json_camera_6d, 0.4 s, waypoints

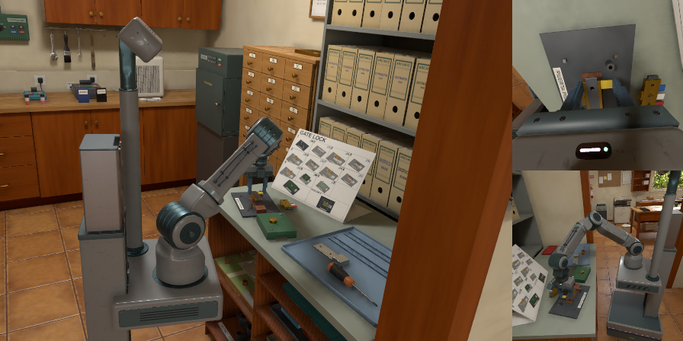R 4 85 1791, -7 93 35, 97 -3 26, 51. Base. Camera 750, 7 -94 -35
{"arm": {"position": [0.004, 0.085, 1.791], "rotation": [-0.252, -0.356, 0.900, 0.965, -0.027, 0.259], "gripper": 0.051}, "base": [0.000, 0.000, 0.000]}

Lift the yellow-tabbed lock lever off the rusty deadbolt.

{"arm": {"position": [0.134, 0.107, 1.722], "rotation": [-0.252, -0.356, 0.900, 0.965, -0.027, 0.260], "gripper": 0.041}, "base": [0.000, 0.000, 0.000]}
